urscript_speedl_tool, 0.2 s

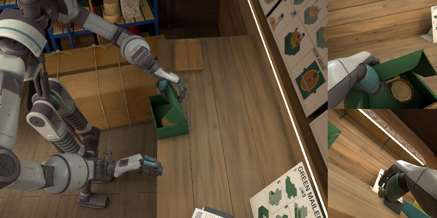R -94 1178 752, 81 58 -8, 58 -81 -5, 8, tips 22 46 152, 33 74 154, 9 73 153. L -24 1161 1158, 4 93 -36, -99 -2 -17, 32, tips 23 -46 149, 34 -97 155, 10 -100 154. Base. Camera 1278, -4 73 68, 100 5 0

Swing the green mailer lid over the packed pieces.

speedl(in_tool([0.212, -0.062, -0.042, -0.05, 0.27, -0.22]), a=5) # right
rq_move(228) # right
set_thumb([0.000, 0.000, 0.000]) # right
set_index([0.000, -0.001, 0.005]) # right
set_middle([0.000, 0.000, 0.000]) # right
speedl(in_tool([0.000, 0.000, 0.000, 0.00, 0.00, 0.00]), a=5) # left
rq_move(190) # left
set_thumb([-0.006, 0.042, 0.018]) # left
set_index([0.002, -0.007, 0.001]) # left
set_middle([-0.002, -0.014, 0.004]) # left
set_base([0.000, 0.000, 0.00])
